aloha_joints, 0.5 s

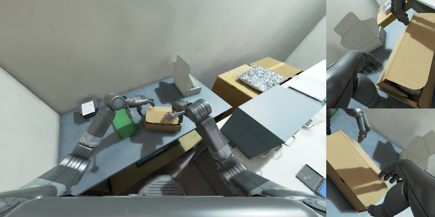R joints 21 12 -29 123 10 -94 20, 429 -76 171, 9 3 -100, 95 29 9, 65, tips 15 7 124, 21 86 125, 4 87 125, -13 88 121, -27 89 109. L joints 26 24 -23 102 51 -66 -20, 496 99 142, 17 -19 -97, -63 74 -25, 76, tips 15 -1 125, 21 -92 126, 4 -92 125, -13 -93 121, -28 -95 107. Torso joints 396. Base. Head 0 50. Camera 69 1 664, 64 0 -77, 0 -100 0
[0.449, 0.419, -0.408, 1.788, 0.892, -1.158, -0.353, 0.79, 0.015, -0.001, 0.125, 0.021, -0.092, 0.126, 0.004, -0.092, 0.125, -0.013, -0.093, 0.121, -0.028, -0.095, 0.107, 0.363, 0.210, -0.501, 2.152, 0.175, -1.636, 0.345, 0.68, 0.015, 0.007, 0.124, 0.021, 0.086, 0.125, 0.004, 0.087, 0.125, -0.013, 0.088, 0.121, -0.027, 0.089, 0.109, 0.396, 0.000, 0.000, 0.000, 0.000, 0.872]

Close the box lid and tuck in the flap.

[0.759, 0.263, -0.527, 1.147, 1.100, -1.164, -0.832, 0.87, 0.015, 0.003, 0.125, 0.021, -0.095, 0.126, 0.004, -0.096, 0.125, -0.013, -0.096, 0.122, -0.028, -0.097, 0.106, 0.625, 0.071, -0.793, 1.875, 0.063, -1.831, 0.807, 0.54, 0.015, 0.013, 0.124, 0.021, 0.081, 0.125, 0.004, 0.084, 0.125, -0.013, 0.081, 0.121, -0.028, 0.082, 0.109, 0.395, 0.000, 0.000, 0.000, 0.000, 0.872]
